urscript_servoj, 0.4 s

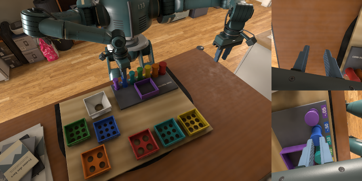R joints 116 31 -113 125 -76 70 -15, 332 -89 117, 0 0 -100, -98 -21 0, 14. L joints 110 70 -96 103 -81 101 -141, 424 369 196, 1 1 -100, 10 -100 -1, 33. Torso joints 336. Base. Camera 913 -119 683, -63 9 -77, 21 98 -5
servoj([2.0307, 0.5391, -1.9717, 2.1883, -1.3238, 1.2274, -0.2573]) # right
rq_move(223) # right
servoj([1.9124, 1.2267, -1.6725, 1.8033, -1.4155, 1.7567, -2.4611]) # left
rq_move(179) # left
set_torso([0.336])
set_base([0.000, 0.000, 0.0000])

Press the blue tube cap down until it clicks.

servoj([2.0100, 0.5414, -1.9907, 2.1887, -1.3549, 1.2124, -0.2557]) # right
servoj([1.9115, 1.2248, -1.6730, 1.8007, -1.4157, 1.7563, -2.4620]) # left
set_base([0.000, 0.000, -0.0001])
